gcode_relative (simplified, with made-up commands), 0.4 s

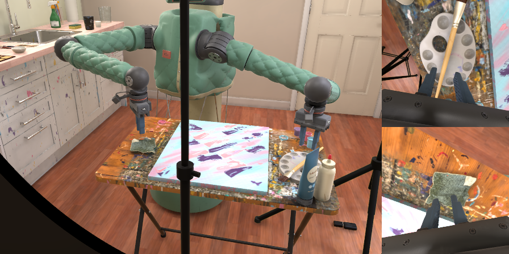R 692 250 92, 1 0 -100, -50 -86 -1, 24. L 441 835 96, 0 0 -100, -14 -99 0, 36. Camera 1556 1085 667, -74 -51 -43, -57 82 0

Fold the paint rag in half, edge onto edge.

T1 G91 G1 X-5.9 Y-17.6 Z9.2 A0.0 B0.0 C-15.1 S24.2
T2 G91 G1 X0.1 Y-0.3 Z0.2
